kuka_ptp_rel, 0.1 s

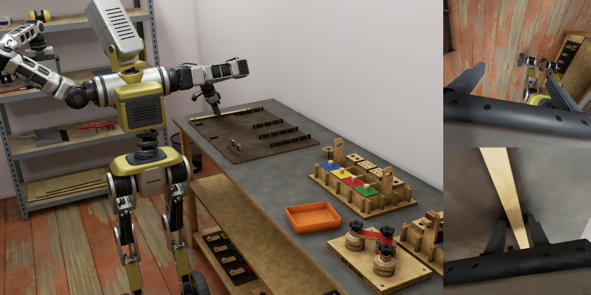R joints 77 81 -98 101 -112 78 -62, 371 -496 874, -1 -29 -96, 100 -5 0, 38. L joints -1 127 27 109 134 -97 32, 319 315 1220, 0 0 -100, 0 -100 0, 110. Torso joints 437. Base. Camera -1790 358 1713, 85 -34 -41, -39 -92 -6

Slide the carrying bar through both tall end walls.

R: GRIP(0.1)
